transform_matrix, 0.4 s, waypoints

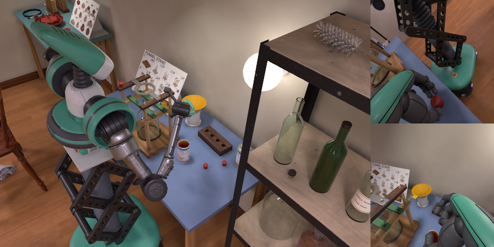R 373 -151 1099, -10 58 -81, 98 17 1, 24, tips 16 20 107, 17 74 108, 6 44 74, -10 40 66, -21 40 60. L 211 457 752, -1 0 -100, 26 97 -1, 27, tips 15 -25 124, 23 -68 125, 6 -67 126, -10 -40 66, -21 -39 59. Base. Camera -300 -1093 2045, 46 60 -66, 80 -60 1
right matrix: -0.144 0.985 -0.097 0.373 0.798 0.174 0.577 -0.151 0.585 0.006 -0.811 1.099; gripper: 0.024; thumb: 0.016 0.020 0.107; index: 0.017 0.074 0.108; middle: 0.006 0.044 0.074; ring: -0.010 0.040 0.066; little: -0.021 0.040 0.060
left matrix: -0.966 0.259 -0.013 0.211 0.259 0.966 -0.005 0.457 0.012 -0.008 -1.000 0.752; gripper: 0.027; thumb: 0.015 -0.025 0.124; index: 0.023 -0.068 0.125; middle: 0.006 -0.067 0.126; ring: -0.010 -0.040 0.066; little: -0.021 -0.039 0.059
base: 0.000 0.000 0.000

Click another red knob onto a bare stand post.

right matrix: -0.144 0.985 -0.098 0.373 0.797 0.174 0.579 -0.151 0.587 0.005 -0.810 1.099; index: 0.017 0.073 0.108; ring: -0.010 0.040 0.067
left matrix: -0.966 0.259 -0.011 0.212 0.259 0.966 -0.002 0.457 0.010 -0.005 -1.000 0.749; gripper: 0.004; thumb: 0.016 -0.039 0.122; index: 0.023 -0.058 0.124; middle: 0.006 -0.056 0.123; ring: -0.010 -0.040 0.064; little: -0.021 -0.040 0.058
